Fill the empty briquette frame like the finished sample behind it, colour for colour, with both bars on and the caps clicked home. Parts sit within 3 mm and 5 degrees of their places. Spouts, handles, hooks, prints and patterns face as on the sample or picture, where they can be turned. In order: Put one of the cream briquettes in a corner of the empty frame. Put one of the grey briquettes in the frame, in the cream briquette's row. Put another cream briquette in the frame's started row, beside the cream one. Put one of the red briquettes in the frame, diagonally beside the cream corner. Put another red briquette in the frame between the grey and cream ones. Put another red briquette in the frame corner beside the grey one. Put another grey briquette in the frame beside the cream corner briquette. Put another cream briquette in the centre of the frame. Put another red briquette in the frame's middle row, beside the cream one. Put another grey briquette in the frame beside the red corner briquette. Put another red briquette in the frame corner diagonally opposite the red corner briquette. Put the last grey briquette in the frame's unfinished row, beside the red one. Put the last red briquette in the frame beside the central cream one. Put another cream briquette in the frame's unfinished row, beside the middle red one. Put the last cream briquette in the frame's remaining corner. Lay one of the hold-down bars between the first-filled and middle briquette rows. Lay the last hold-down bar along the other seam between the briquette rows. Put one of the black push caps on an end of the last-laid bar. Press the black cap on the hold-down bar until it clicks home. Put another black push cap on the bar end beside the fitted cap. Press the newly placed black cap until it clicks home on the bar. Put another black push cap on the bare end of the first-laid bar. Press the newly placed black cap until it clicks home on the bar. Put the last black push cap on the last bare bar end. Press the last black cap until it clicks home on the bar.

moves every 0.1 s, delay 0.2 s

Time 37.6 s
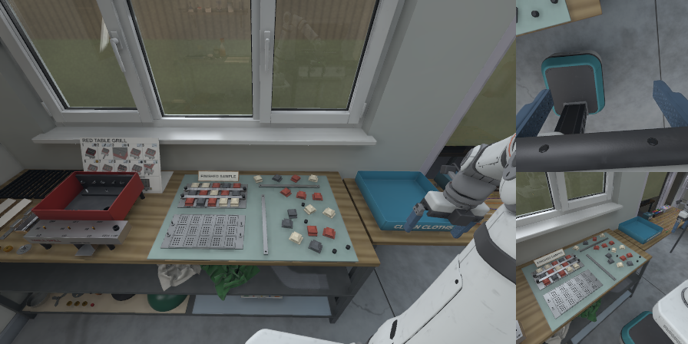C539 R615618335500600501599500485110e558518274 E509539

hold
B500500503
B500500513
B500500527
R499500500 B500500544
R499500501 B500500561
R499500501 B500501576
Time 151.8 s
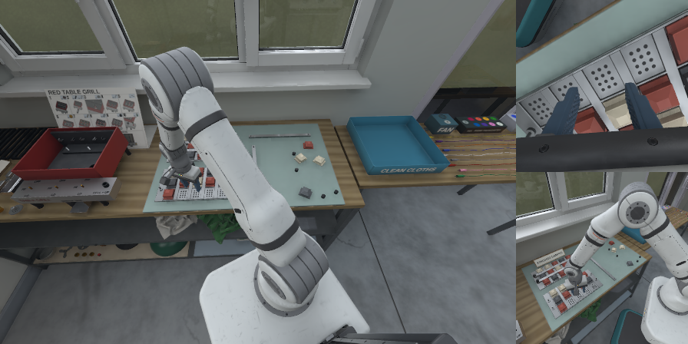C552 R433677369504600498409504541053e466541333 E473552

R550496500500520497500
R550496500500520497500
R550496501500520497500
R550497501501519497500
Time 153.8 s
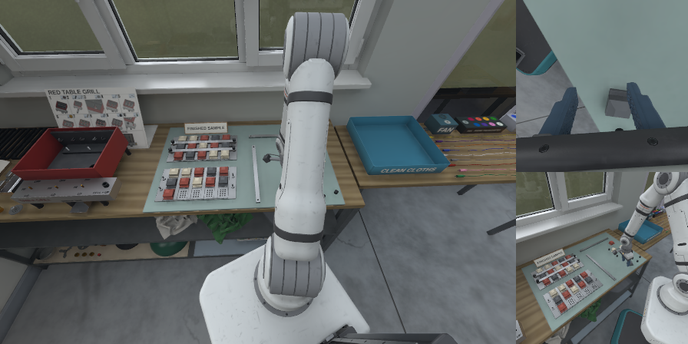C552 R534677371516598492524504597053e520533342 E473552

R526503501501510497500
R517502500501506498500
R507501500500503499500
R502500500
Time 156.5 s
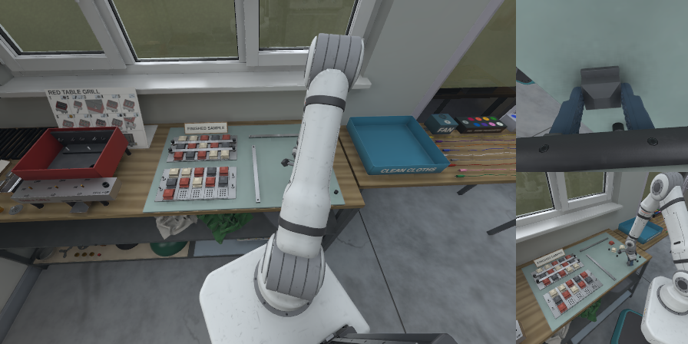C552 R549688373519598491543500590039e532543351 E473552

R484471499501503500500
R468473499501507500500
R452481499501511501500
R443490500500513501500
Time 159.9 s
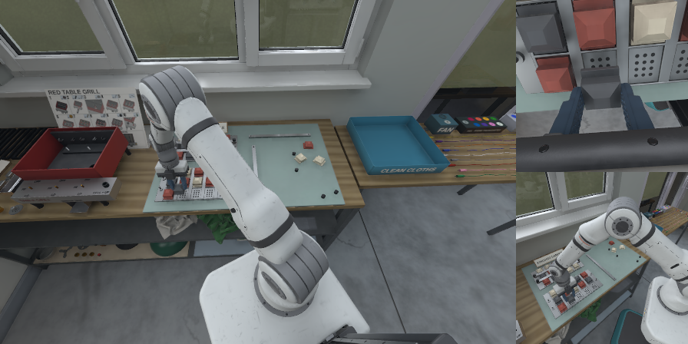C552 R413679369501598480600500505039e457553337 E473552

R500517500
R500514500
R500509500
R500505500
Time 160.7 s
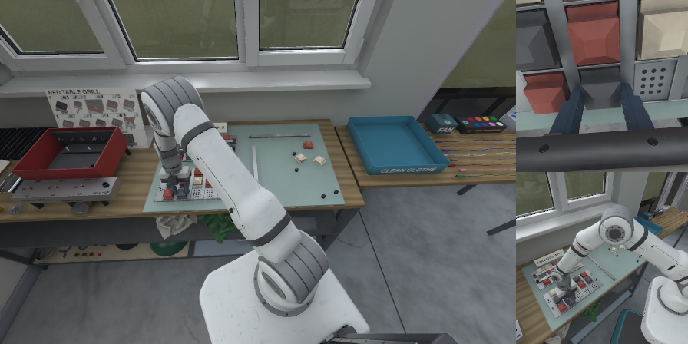C552 R413687369501598480600500505039e455558340 E473552

hold
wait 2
R501495500
R502488501
R509481504501503499500
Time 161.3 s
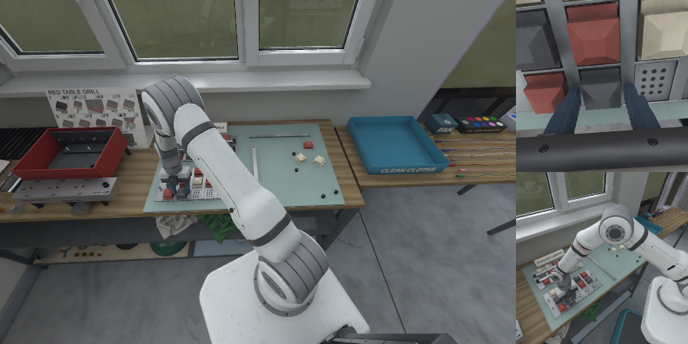C552 R413687369500598480600501505047e455558340 E473552

R519478509501506498500
R533481516501510498500
R544487522502513497500
R550493525502516497500
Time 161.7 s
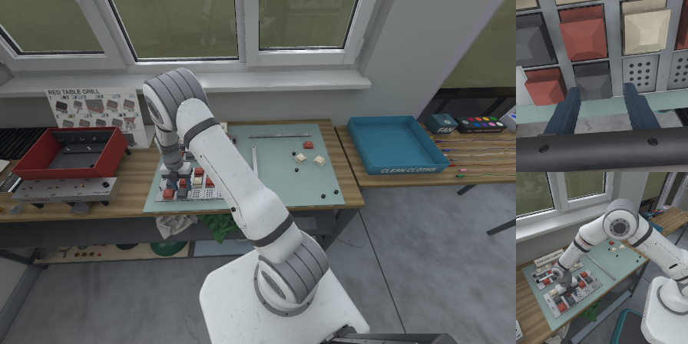C552 R417681371501598481600500501047e459553339 E473552

R550495525502516497506
R550496524502516497500
R550496525502516497500
R551496525502516497500
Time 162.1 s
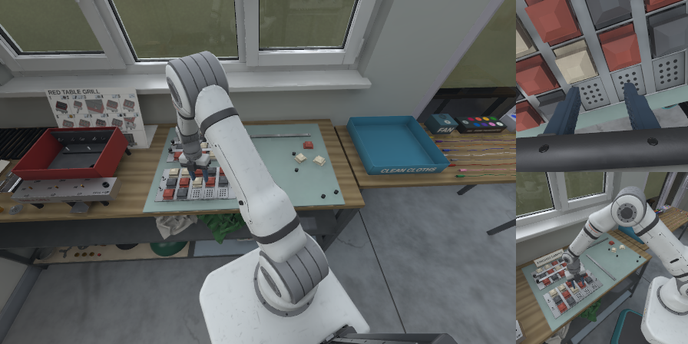C552 R436677381500599483598496480050e470548343 E473552

R551497525502516497500
R550496525502516497500
R550496525502516497500
R550497525502515498500
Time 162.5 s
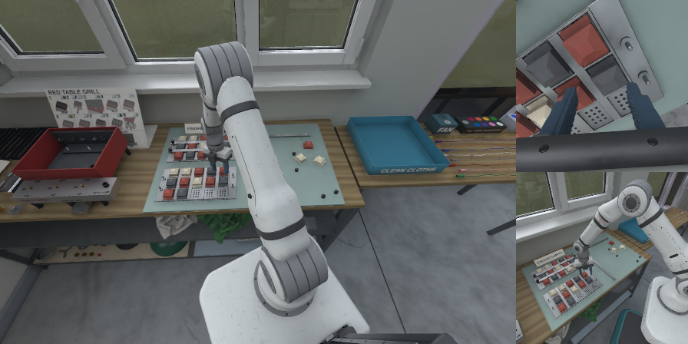C552 R459675393500599486589493455053e485545349 E473552

R551498525502515498500
R551498525503516498500
R550498525503516497500
R550499525502516498500
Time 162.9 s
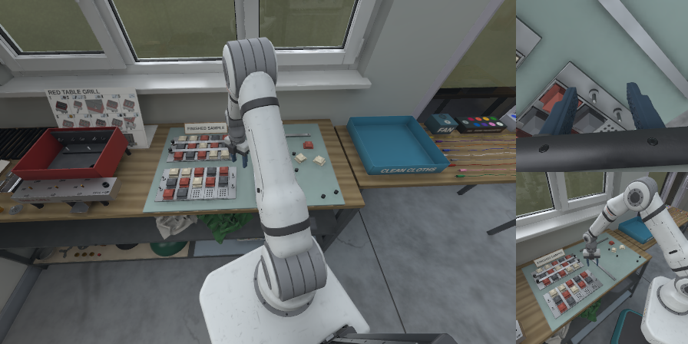C552 R480674404500599488577493437053e497545353 E473552

R550500526502516498500
R551500525502516498500
R550501525502516498500
R550501525502516499500
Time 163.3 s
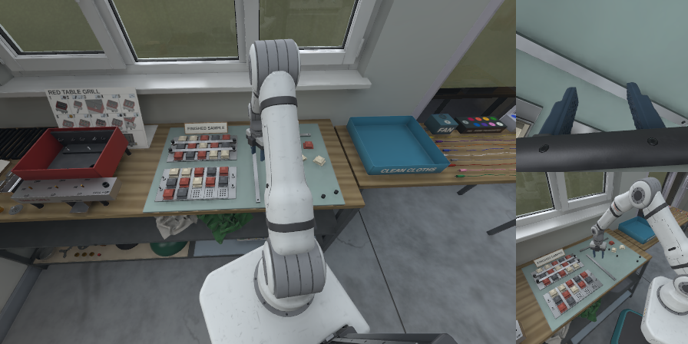C552 R498674413500600491562493422053e506547356 E473552

R550503525502516499500
R550503525503516498500
R550504525503516498500
R550504525502516499500
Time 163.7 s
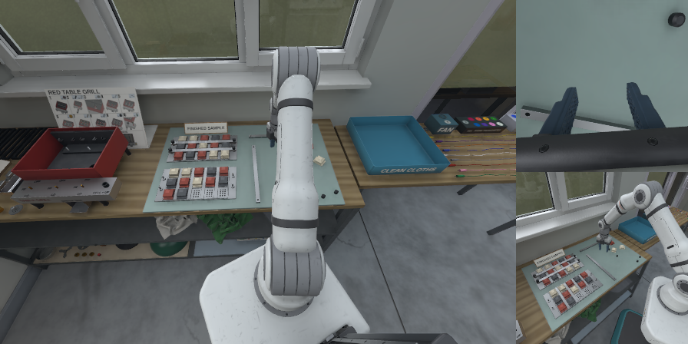C552 R519674423500600493543494410053e518552360 E473552

R551506525502516499500
R550506525502516499500
R549506525503516499500
R544506522502514500500
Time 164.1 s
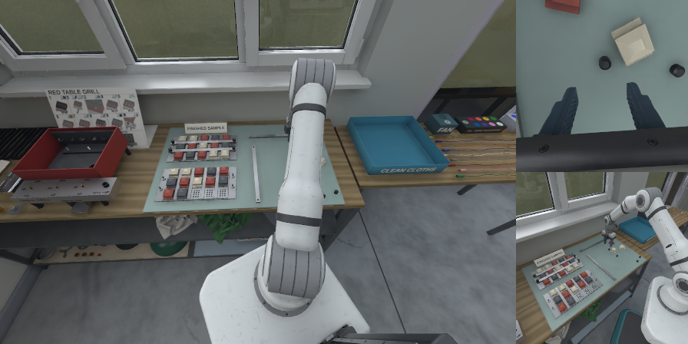C552 R542677435500600497518497402053e532563365 E473552

R537505518502512500500
R526503513501508499500
R515502508501505499500
R507501504
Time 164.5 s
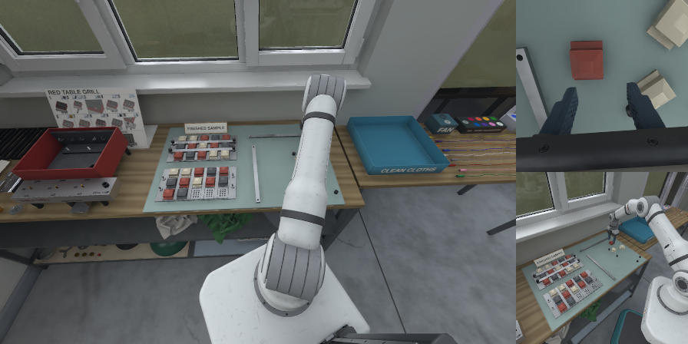C552 R558679443499600499500499400053e539571368 E473552

R502500501501501500500
hold
hold
R500503502
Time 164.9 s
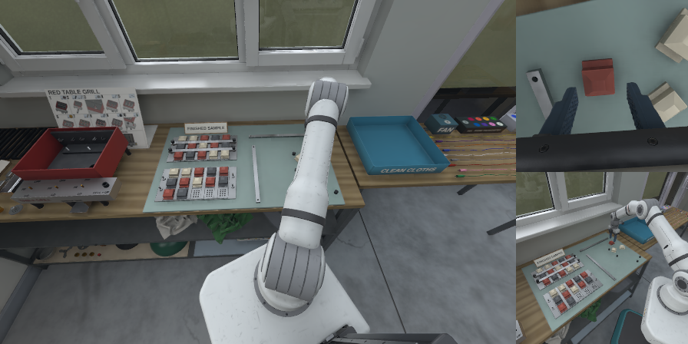C552 R562679446500600500495500400053e541574368 E473552

R500508503
R500514502
R500518501
R500518500
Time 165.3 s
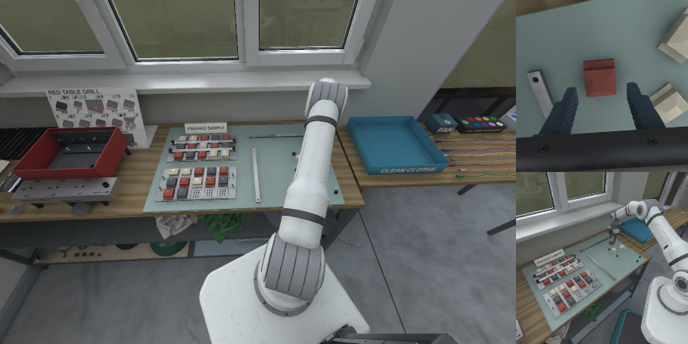C552 R562681446500600500495500400053e541577369 E473552

R500515500
R500509501
R500506500
hold
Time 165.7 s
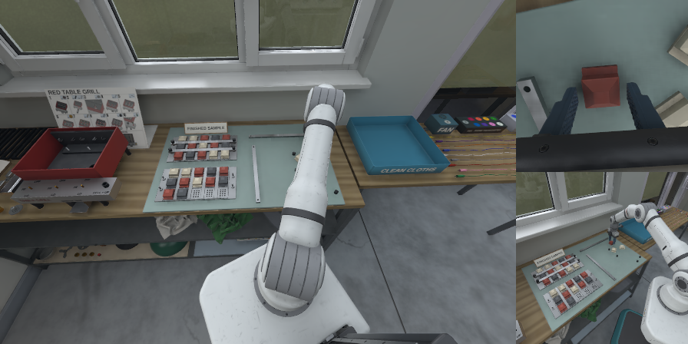C552 R562688447500600500495500400053e542581371 E473552

hold
R500499500500500500478
hold
R500500500
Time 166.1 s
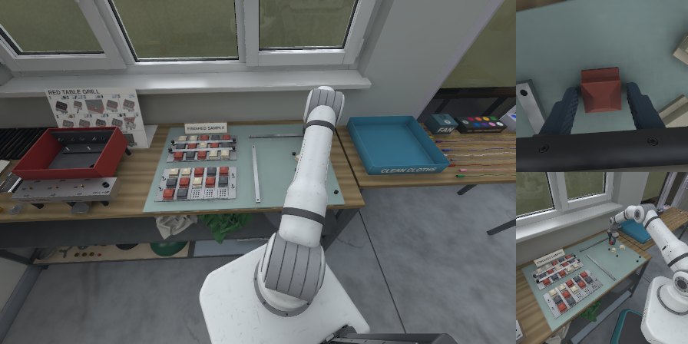C552 R562689447500600500495500400053e542581371 E473552

hold
hold
hold
hold
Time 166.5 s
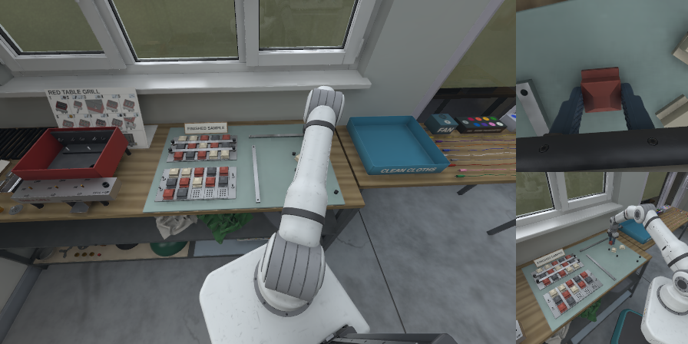C552 R562689447500600500495500400039e542581371 E473552

hold
R500495500
R499488499
R495477497500499500500
R487471493500496500500
R473473485500490500500
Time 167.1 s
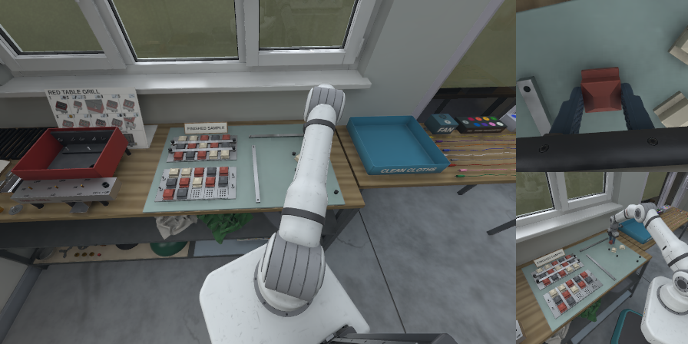C552 R561685446500600500496500400039e541578370 E473552

R460481478500485500500
R452489473499483500500
R450493472499483500500
R451495472500483501500
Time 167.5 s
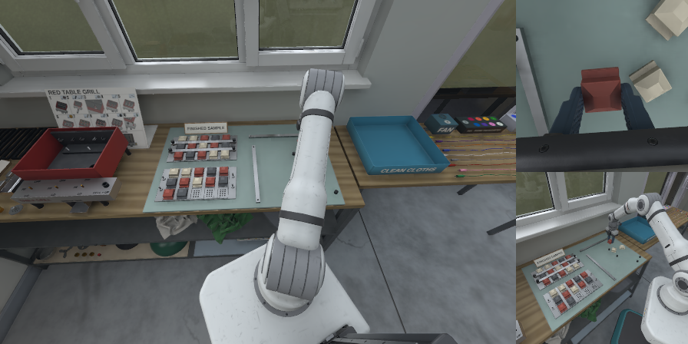C552 R547676438501600500514500401039e533562365 E473552

R451495473500482501500
R451496472500482501500
R450496472499482500500
R450496472500482500500
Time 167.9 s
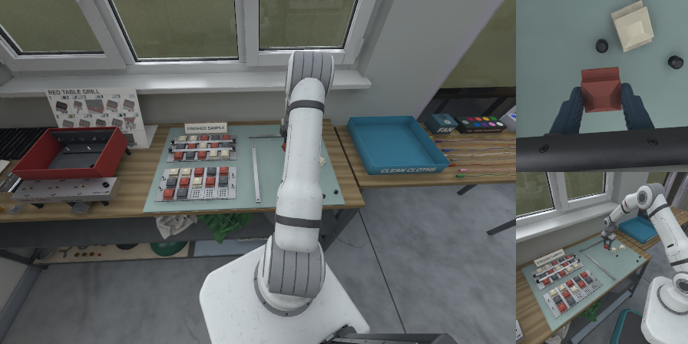C552 R529675428500600500536500407039e525554361 E473552

R450495473500482500500
R450496473500483501500
R451497473499483501500
R451498472499482501500
